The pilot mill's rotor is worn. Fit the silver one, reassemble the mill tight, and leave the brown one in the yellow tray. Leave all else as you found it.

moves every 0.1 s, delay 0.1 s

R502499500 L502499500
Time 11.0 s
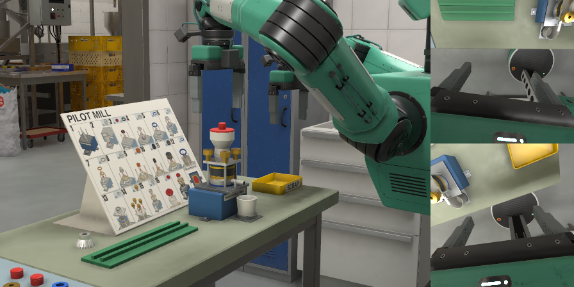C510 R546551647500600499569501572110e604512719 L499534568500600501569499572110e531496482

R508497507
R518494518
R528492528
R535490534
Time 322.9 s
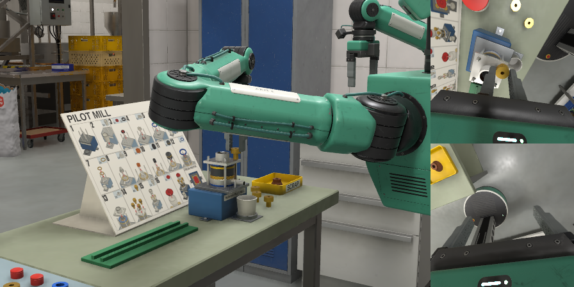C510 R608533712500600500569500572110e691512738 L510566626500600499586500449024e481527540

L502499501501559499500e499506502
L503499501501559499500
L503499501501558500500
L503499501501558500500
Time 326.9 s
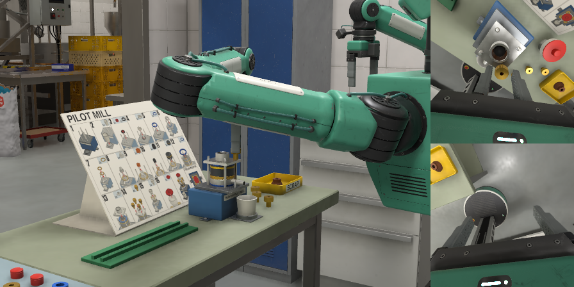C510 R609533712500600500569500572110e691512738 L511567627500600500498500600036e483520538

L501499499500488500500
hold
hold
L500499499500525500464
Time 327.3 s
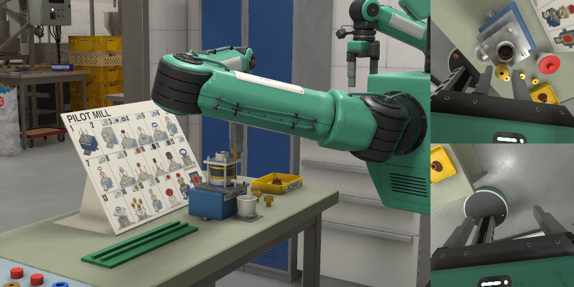C510 R609533712500600500569500572110e691512738 L511567627500600500479500598036e483519538

L500499499500549500500
L501500500500557500500e498505503
L501500501501557500500
L501500501501558500500
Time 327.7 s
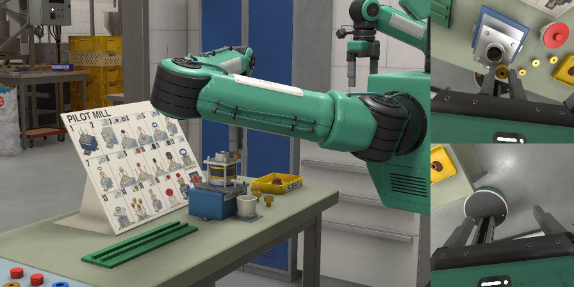C510 R608533712500600500569500572110e691512738 L511567627500600500545500589024e483521539

L501500501501558500500
L501500501501558500500e498507501
L501500501501558500500
L501500501501557500500
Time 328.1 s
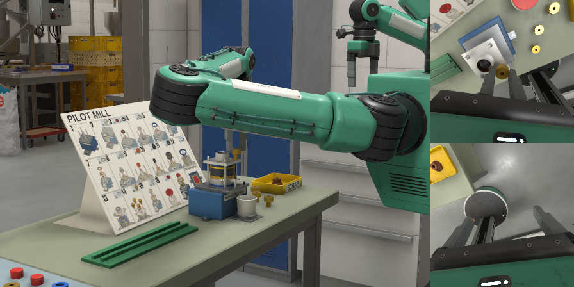C510 R608533712500600500569500572110e691512738 L511567627500600499597500522024e482524539

L501500501501557500500e499505502
L501500501501558499500
L501500501501558499500
L502500501501558500500e499506503
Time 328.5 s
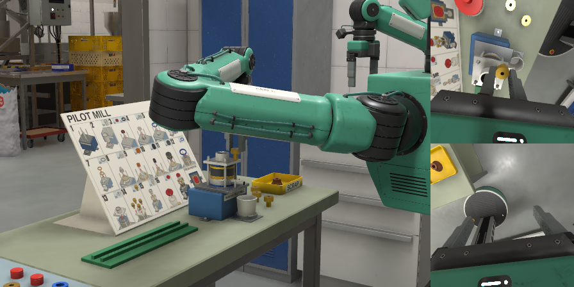C510 R609533712500600500569500572110e691512738 L511567627500600500580500440024e481527540

L502500501501558500500
L502500501501558500500
L502500501501557500500e499506503
L502500501501557500500
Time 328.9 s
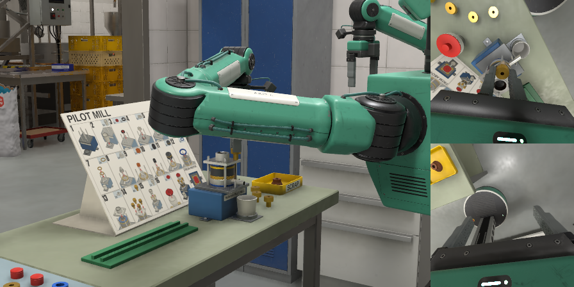C510 R608533712500600500569500572110e691512738 L511567627500600500505500400024e481530541

L502499501501558500500
L502500500501558500500e499507501
L502500500501555499500
L502499500500535499500
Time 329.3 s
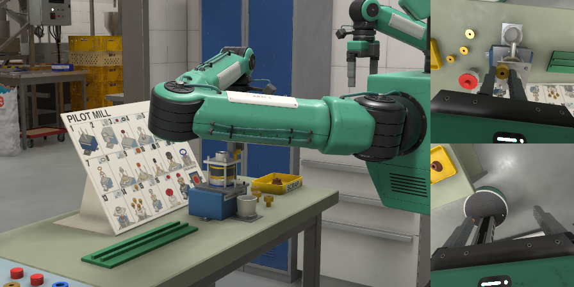C510 R608533712500600500569500572110e691513738 L511567627499600500428499430024e480532541

L501500500500513500500
hold
hold
L501500500501523500500
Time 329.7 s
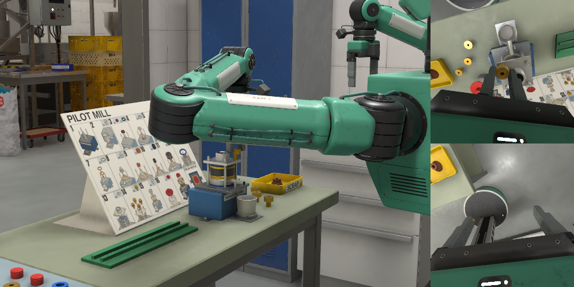C510 R609533712500600500569500572110e691513738 L511567627500600500416500446024e480533542

L501499500501541500500e500503503
L502499500500530500500
L501499500500511500500
hold
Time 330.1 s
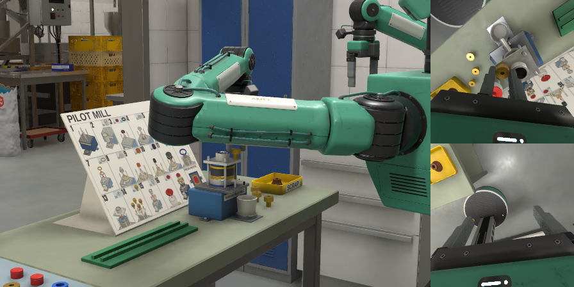C510 R608533712500600500569500572110e691512738 L511567627500600500402500481024e480534542

hold
hold
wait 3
L501499499500501500512
hold
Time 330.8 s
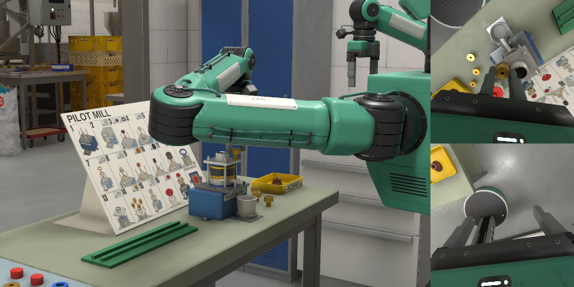C510 R609533712500600500569500572110e691512738 L511567627500600500402500482027e480534542

hold
L501500499
L501498499500499500500
L501486499500495500500
L503475501500488500500
